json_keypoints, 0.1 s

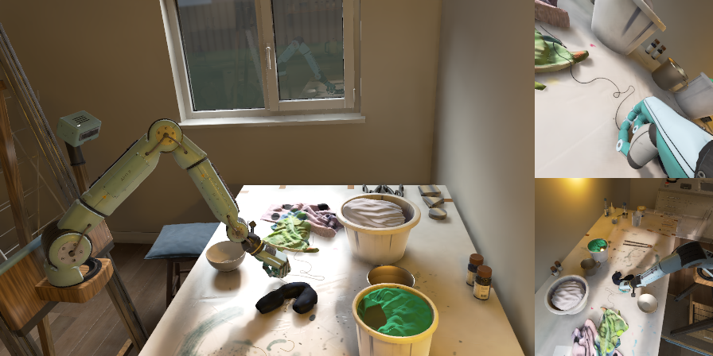R 790 201 6, 4 -1 -100, 100 6 4, 0, tips 18 40 106, 19 50 107, 7 45 64, -10 41 57, -21 41 52. Camera 1064 -928 868, -22 90 -38, 97 20 -9
{"arm": {"points": [785.3, 201.6, 125.8, 780.1, 200.3, 5.5, 800.1, 201.5, 6.3], "thumb": [17.7, 40.2, 106.1], "index": [19.3, 50.2, 107.2], "middle": [6.7, 45.1, 63.7], "ring": [-9.8, 41.2, 57.4], "little": [-21.3, 40.6, 52.1]}}

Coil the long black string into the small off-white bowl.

{"arm": {"points": [785.4, 201.2, 162.6, 780.0, 199.9, 42.3, 800.5, 201.1, 43.1], "thumb": [18.7, 48.2, 102.2], "index": [20.7, 44.1, 103.1], "middle": [6.7, 45.2, 63.6], "ring": [-9.8, 42.2, 56.4], "little": [-21.4, 41.5, 51.4]}}
